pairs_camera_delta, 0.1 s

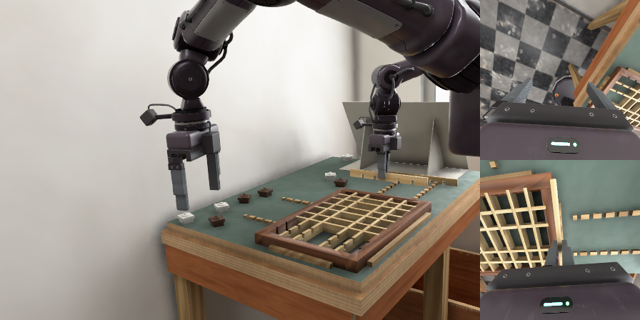R 426 42 1260, 2 99 17, 68 -14 72, 7. L -75 61 783, 8 97 22, 41 -23 88, 110. Base. Camera 462, -8 -97 -22

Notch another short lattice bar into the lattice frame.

R: position x=-37 y=+11 z=-37 rotation rx=-1.0 ry=-0.3 rz=+0.7 grip=-7 | L: position x=+0 y=+0 z=+0 | base forward=+0 left=+0 turn_left=+0.0
